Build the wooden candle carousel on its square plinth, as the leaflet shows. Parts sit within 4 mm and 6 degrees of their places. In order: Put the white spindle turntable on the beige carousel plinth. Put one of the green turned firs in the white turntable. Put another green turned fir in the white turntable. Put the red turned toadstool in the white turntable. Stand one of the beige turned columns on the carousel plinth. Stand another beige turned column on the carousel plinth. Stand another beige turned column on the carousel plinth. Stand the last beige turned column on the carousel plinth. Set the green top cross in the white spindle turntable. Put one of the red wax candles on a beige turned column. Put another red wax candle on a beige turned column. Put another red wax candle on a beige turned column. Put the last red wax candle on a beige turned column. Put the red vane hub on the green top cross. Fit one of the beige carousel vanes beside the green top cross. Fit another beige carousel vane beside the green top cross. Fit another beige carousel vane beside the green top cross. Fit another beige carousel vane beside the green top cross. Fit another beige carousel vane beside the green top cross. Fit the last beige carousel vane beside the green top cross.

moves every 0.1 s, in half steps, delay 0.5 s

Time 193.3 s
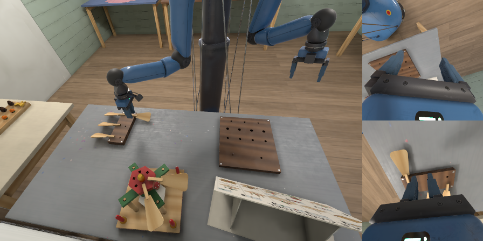C549 R417662404497600500485500401027e490607441 L629626410509598483578482441094e590605483

R499502503503500501500
R500500500
hold
hold
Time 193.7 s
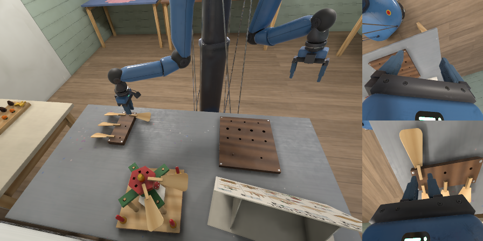C549 R412669416497600500484499401027e489607441 L629626410509598483578482441094e590605483

R500508500
R500518500
R500528500
R498532501499500503500
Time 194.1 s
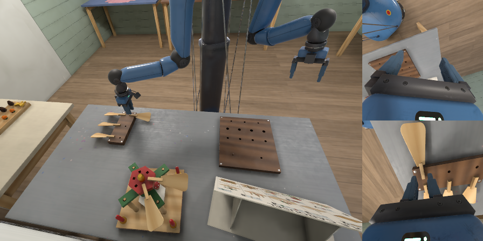C549 R411671417497600501484500401027e489607441 L629626410509598483578482441094e590605483

R500528500
R502522499
hold
R500502500
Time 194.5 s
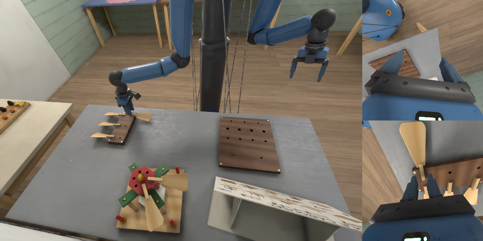C549 R411674417497600501484500401027e488607441 L629626410509598483578482441094e590605483

hold
R500500500500500500473
hold
hold
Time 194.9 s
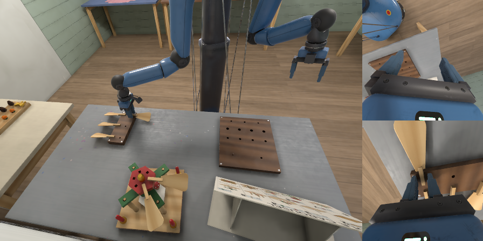C549 R411679417496600500484500401027e488607441 L629626410509598483578482441094e590605483

hold
hold
hold
hold
hold
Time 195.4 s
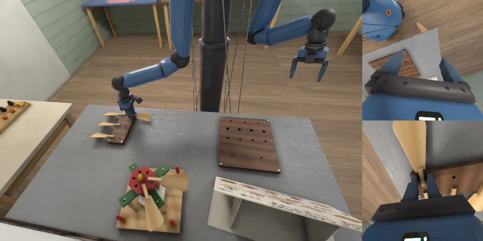C549 R411680417496600500484500401010e488607441 L629626410509598483578482441094e590605483

R500488500
R500474500
R501466497
R504466492500496500500
R511464477500488500500
R519464459500480500500
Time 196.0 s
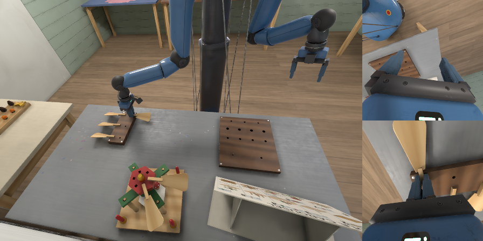C549 R411679417496600500484500401009e488607441 L629626410509598483578482441094e590605483

R527460439499474498500
R534454424499470498500
R537452416500472500500
R538454412500474500500
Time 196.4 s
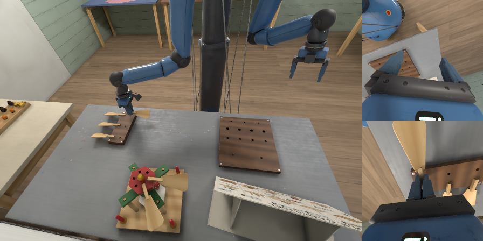C549 R412672415496600500486500401009e489607441 L629626410509598483578482441094e590605483

R540456411499476498500
R540456411499478498500
R539456409499478498500
R539458409499478498500
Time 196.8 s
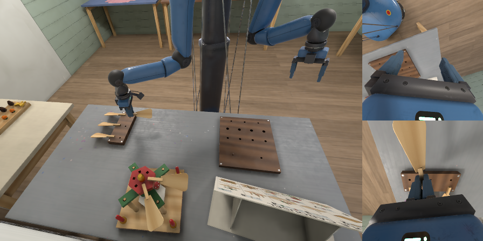C549 R418663401496600500506500400009e490607441 L629626410509598483578482441094e590605483

R541460408499480498500
R542460410499480498500
R542460410499480498500
R539460409497480499500
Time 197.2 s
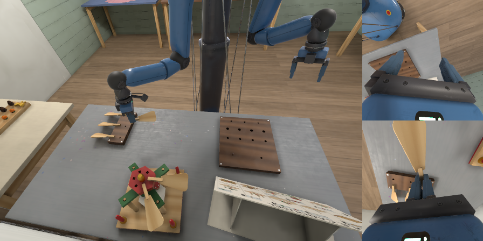C549 R427653382496600500524501403009e488607437 L629626410509598483578482441094e590605483

R539460409498478501500
R541462408500478500500
R541464408499478498500
R541464408499476498500
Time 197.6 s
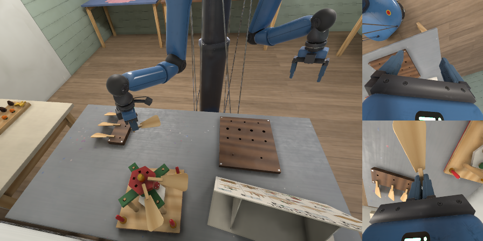C549 R438643360497600499541501409009e482605425 L629626410509598483578482441094e590605483

R542464410500474500500
R540466411500474500500
R537470416497472499500
R536476423497470499500
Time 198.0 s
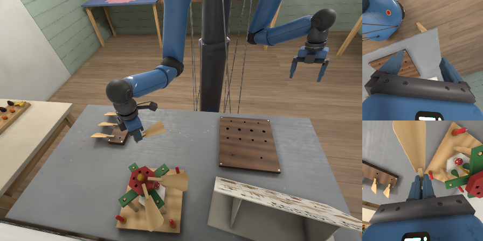C549 R446636342497600498554500416009e480602414 L629626410509598483578482441094e590605483

R527488441500474500500
R519498459500480500500
R510510479498488501500
R502518493
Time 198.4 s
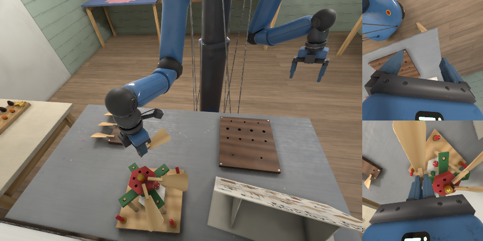C549 R455628322497600498569501428009e480594398 L629626410509598483578482441094e590605483

R498514501
hold
hold
hold
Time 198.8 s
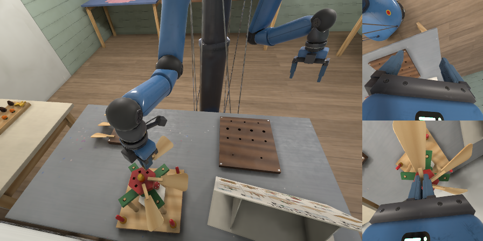C549 R461627310498600497581500442009e481587387 L629626410509598483578482441094e590605483

hold
R501502502
R501506502
R500510500
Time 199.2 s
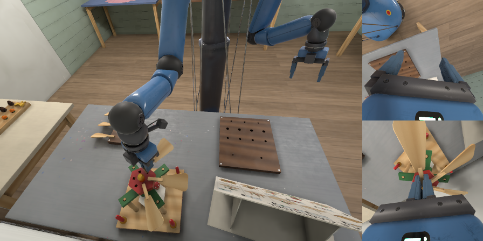C549 R461629310498600497582500442009e481588388 L629626410509598483578482441094e590605483

R500510500
R500508500
hold
R500502500
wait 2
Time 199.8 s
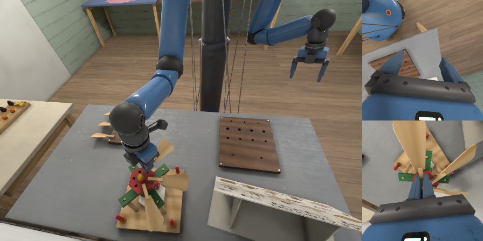C549 R461630310498600497582500442009e481588388 L629626410509598483578482441094e590605483

R500506500
R498514501
R499516503
R500514500500498500500
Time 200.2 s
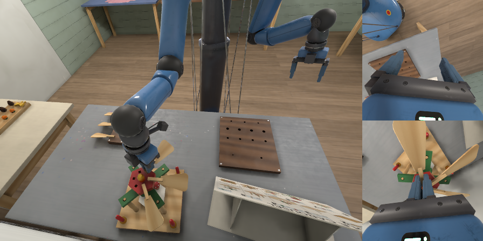C549 R461632310498600497582500442009e481588388 L629626410509598483578482441094e590605483

R500508500
R500502500
hold
hold
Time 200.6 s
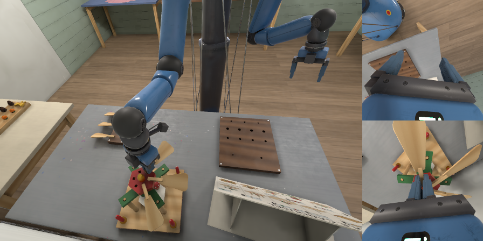C549 R461634311498600497582500442009e481588389 L629626410509598483578482441094e590605483

R500502500499500498510
R500502500499500498508
R500502500500500500500
hold
R500500500
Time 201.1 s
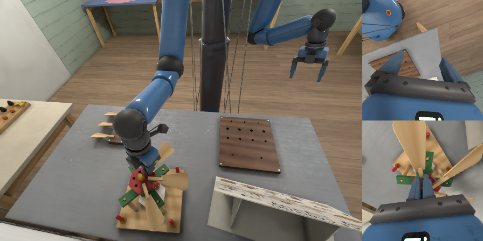C549 R461635311498600497582500443009e481588389 L629626410509598483578482441094e590605483

hold
hold
hold
hold
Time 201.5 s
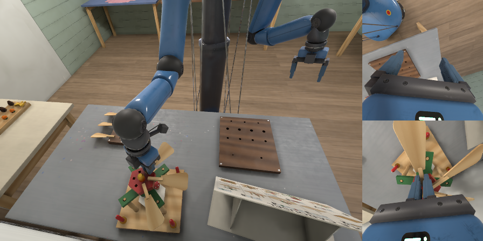C549 R461635311498600497582500443019e481589389 L629626410509598483578482441094e590605483

hold
R500486500
R500472500
R497456503500504500500
R489452510500508500500
R474474527502518499500
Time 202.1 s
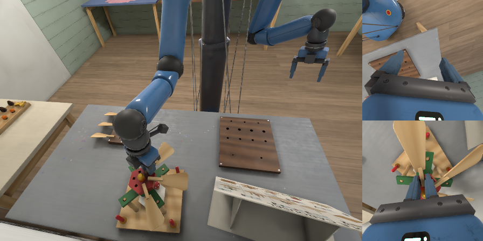C549 R461635311498600497582500443017e481589389 L629626410509598483578482441094e590605483

R459502545502528499500
R444522557501534497500
R434530565501534497510
R432534570502530499500
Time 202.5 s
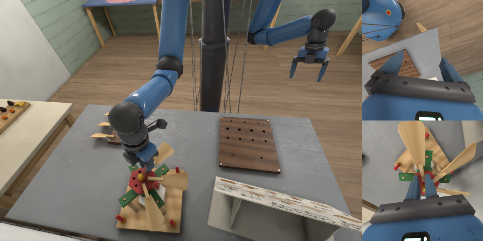C549 R460627311498600496580500440017e480588388 L629626410509598483578482441094e590605483

R433536572502528499500
R434538569502528499500
R433540567502526499500
R433540567502524499500
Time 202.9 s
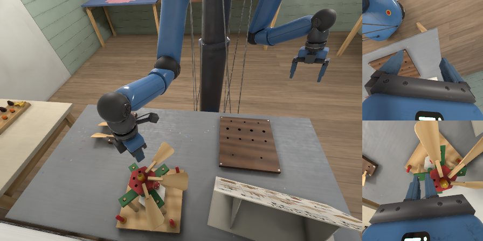C549 R450629321499600498566499425017e478591394 L629626410509598483578482441094e590605483

R434542569502524499500
R434542569501524497500
R435542567499522498500
R435544567500522500500
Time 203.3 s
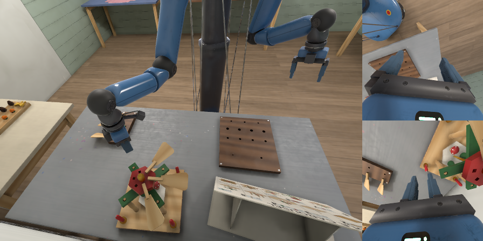C549 R435638336499600499549500413027e474596404 L629626410509598483578482441094e590605483

R435546567502524499500
R435544567502526499500
R436546564500528500500
R438548563500530500500
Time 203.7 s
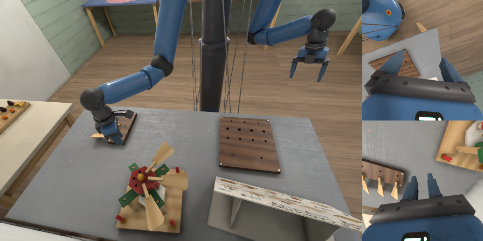C549 R418648353501600500530499405027e469599413 L629626410509598483578482441094e590605483

R441546560500530500500
R451540548500528500500
R466534536500526500500
R479526523500518500500
